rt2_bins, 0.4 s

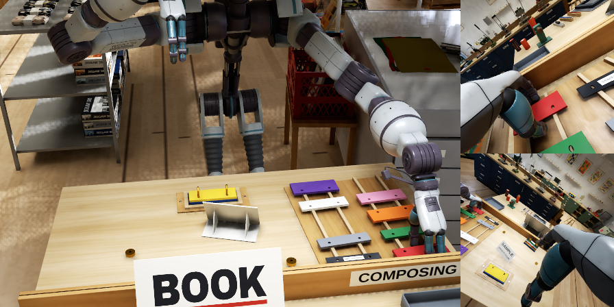R 621 -268 497, 0 0 -100, 100 0 0, 119, tips 21 -14 152, 30 130 154, 6 130 155. L 1068 330 30, -1 -1 -100, -100 -3 1, 58, tips 21 -19 153, 30 -97 155, 6 -97 154. Base. Camera 2136 -360 1022, -85 14 -50, 17 99 -2

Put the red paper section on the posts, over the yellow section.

0 128 128 128 128 128 128 0 128 128 128 128 128 128 128 128 128 128 128 128 128 128 128 132 128 127 128 128 129 128 128 129 128 128 128 128
